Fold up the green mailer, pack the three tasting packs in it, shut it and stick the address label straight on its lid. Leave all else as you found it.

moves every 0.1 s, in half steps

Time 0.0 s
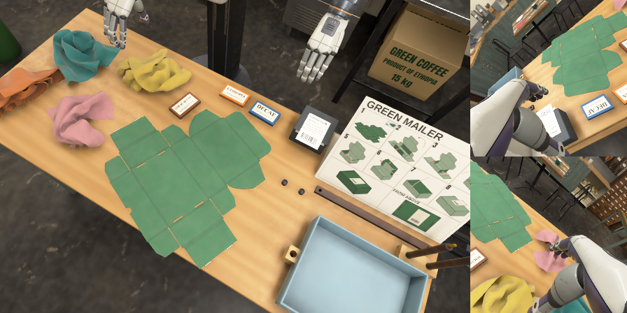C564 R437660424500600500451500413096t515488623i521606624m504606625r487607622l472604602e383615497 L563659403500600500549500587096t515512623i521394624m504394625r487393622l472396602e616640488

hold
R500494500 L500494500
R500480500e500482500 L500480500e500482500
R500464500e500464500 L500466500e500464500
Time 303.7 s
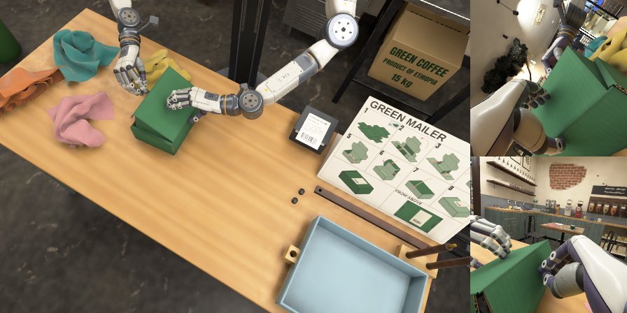C564 R441693399540570440468450420000t513545620i524551626m503551626r488551622l473553609e398646518 L472698383429570487569564467072t515496624i521408625m504410625r487410622l472409608e583653424

R507504496t499499501i500499500m500499500
R511506496 L498502501502500503500t501500500i500502500
R511506496 Li501502500
R510506494t499499500 L498502501500500500500i501502500
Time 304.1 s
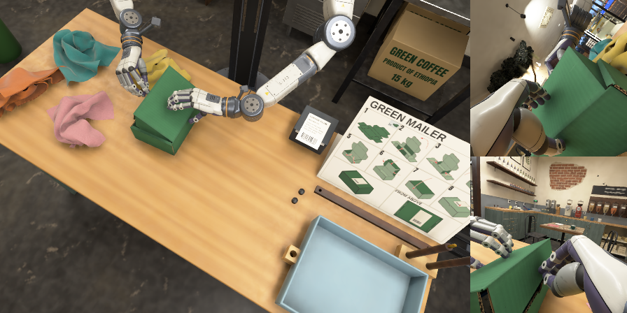C564 R442694398540570440468450420000t513544621i524550626m503551626r488551622l473553609e399647517 L472698383427567488567568469073t514497624i521409625m504410625r487410622l472409608e582654425

R510506494i499500500 Li501502500
R509506495t499500500i499500500 Lt502499500i500502500
hold
R502502499i500499500 Lt502498500i500502501
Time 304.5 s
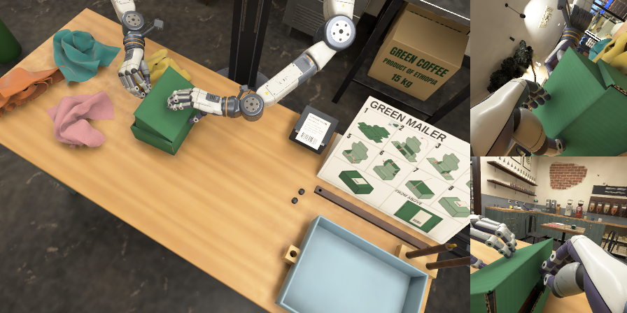C564 R444695397540570440468450420000t512544621i523550626m503550626r488551622l473553609e399648516 L472698383427567488567567469072t514497624i521410625m504410625r487410622l472409608e582654425

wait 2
Lt503498501i500502500
L497502499499500498500
R503504501i499499499m501499499 L496502500497500495500
R504508502i499498499 L494504501497500490500t502499500i500501500r500501500l500501500
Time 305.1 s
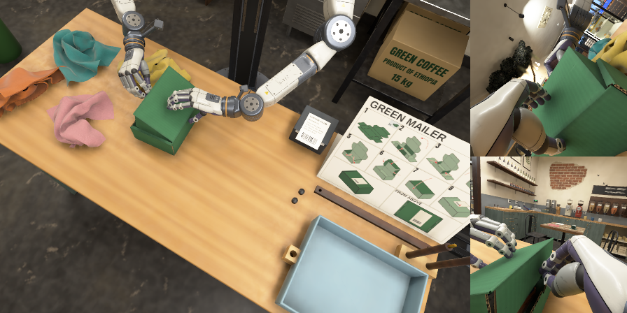C564 R444695397540570440468450420000t512544621i523550626m503551626r488551622l473553609e399649516 L472698383428568487568566468072t515497625i521410626m504410625r487410622l472409608e582654425

R501510502 L494504501496500489500t501495500i500502500m501501500r500505500l500504501
R498508501 L492506502494500487500t501492500i500503500m501502500
R496508500 L493506504494500487500t500493500
R492506502 L493506504493500485500i500504500m500502500r500502500l499499499
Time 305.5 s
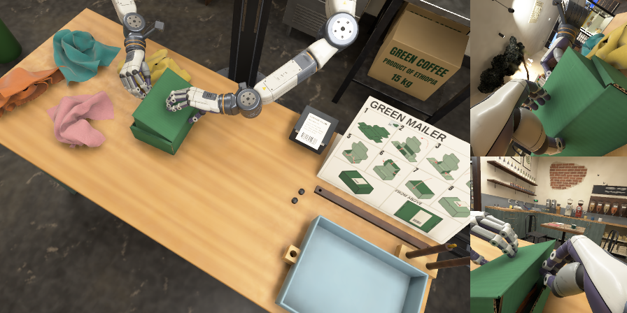C564 R445697398540570440468450420000t512544621i522549625m504551626r488551622l473553609e400650517 L471699384433573485572560466070t515495624i521409625m504411625r487415622l473416611e583650423

R490502503 L492506502493500485500t501496500l499498499
R487498506 L494504501493500485500t501498500i501504500l499498498
R477496509 L494506501494500483500i501503500
R469494514 L492508502492500479500t501499500
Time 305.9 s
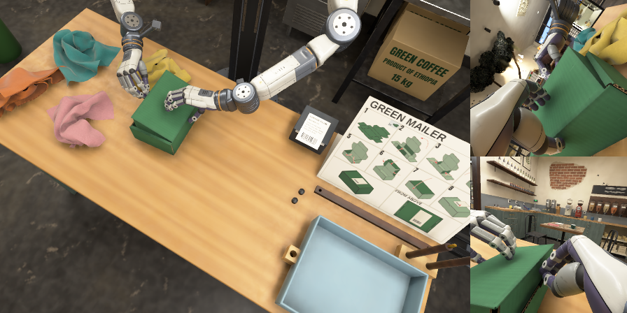C564 R442697399540570440468450420000t512544621i522549625m504551626r488551622l473553609e400650519 L470699384440578482578551463069t514495624i520409625m504413625r487416622l473416610e582645420

R464490515 L490508503490500476500m500499500
R466484513 L491508505488500477500t501500500i500502501
R468480512 L491510505488500477500
R476480510 L493510504490500476500
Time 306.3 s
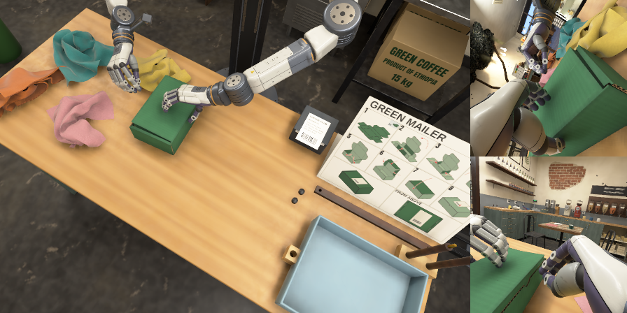C564 R434694402540570441468450420000t512544621i523550625m504551626r488551622l473553609e399646524 L469701384455586475585533460069t515495624i520411625m504412625r487416622l472414609e578635416

L492508502491500477500
R496498500 L496508500491500482500i501500500
L496506500494500487500i501501500m500501500r500501500l500501500
L497506499498500492500
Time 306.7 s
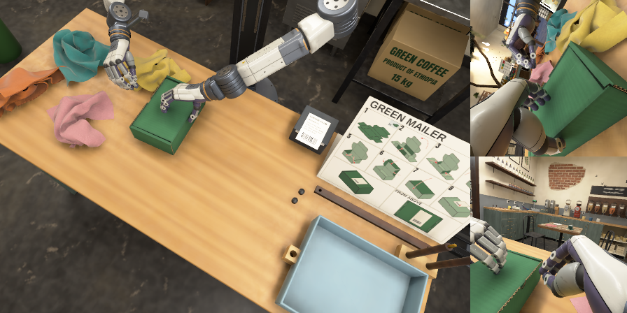C564 R433692403540570440468450420000t512544621i523550625m504551626r488551622l473553609e399645525 L469702385465589470589521459069t515495624i520410625m504412625r487416622l472415609e572626415

Rm500499499 Lt500501500i501500500m500499500r500494500l500493500
Lt500499500i501501500m500501500r500501500l500500501
Lt500500501i501500500m500498500r500494500l500498500
Ll500497500
